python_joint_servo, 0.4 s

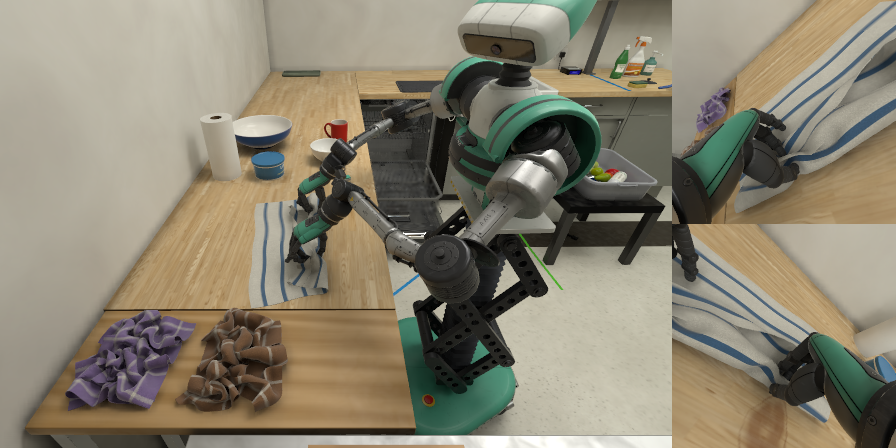R joints 53 44 -70 108 31 -69 59, 498 -111 933, 0 0 -100, 100 10 0, 11, tips 17 24 126, 21 52 126, 4 49 125, -13 51 123, -28 90 109. L joints 54 40 -72 108 25 -79 72, 491 100 932, 0 0 -100, -100 -10 0, 39, tips 16 -18 124, 21 -95 127, 4 -49 125, -13 -70 122, -28 -103 103. Torso joints 355. Base. Camera 397 856 1557, 2 -82 -57, -100 -2 -1
right.servo_j([0.925, 0.768, -1.222, 1.881, 0.537, -1.202, 1.032])
right.gripper.move(0.011)
right.move_thumb(0.017, 0.024, 0.126)
right.move_index(0.021, 0.052, 0.126)
right.move_middle(0.004, 0.049, 0.125)
right.move_ring(-0.013, 0.051, 0.123)
right.move_little(-0.028, 0.090, 0.109)
left.servo_j([0.934, 0.693, -1.257, 1.886, 0.440, -1.372, 1.258])
left.gripper.move(0.039)
left.move_thumb(0.016, -0.018, 0.124)
left.move_index(0.021, -0.095, 0.127)
left.move_middle(0.004, -0.049, 0.125)
left.move_ring(-0.013, -0.070, 0.122)
left.move_little(-0.028, -0.103, 0.103)
torso.move(0.355)
base.move(0.000, 0.000, 0.000)

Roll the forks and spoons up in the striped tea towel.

right.servo_j([0.921, 0.769, -1.224, 1.879, 0.533, -1.198, 1.033])
right.gripper.move(0.000)
right.move_thumb(0.017, 0.045, 0.121)
right.move_index(0.020, 0.043, 0.123)
right.move_middle(0.004, 0.047, 0.124)
right.move_ring(-0.013, 0.047, 0.122)
right.move_little(-0.027, 0.090, 0.109)
left.servo_j([0.931, 0.694, -1.259, 1.888, 0.436, -1.371, 1.261])
left.gripper.move(0.025)
left.move_thumb(0.016, -0.028, 0.123)
left.move_index(0.021, -0.090, 0.127)
left.move_middle(0.004, -0.043, 0.123)
left.move_ring(-0.013, -0.065, 0.122)
